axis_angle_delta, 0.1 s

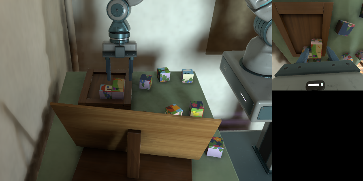R 598 73 78, 0 27 -96, -100 0 -1, 62. Camera 615 897 612, -7 -81 -58, -100 7 3

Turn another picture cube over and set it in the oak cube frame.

position: -0.5 -0.3 0.9; rotation: 0.07 0.02 1.00 16.0
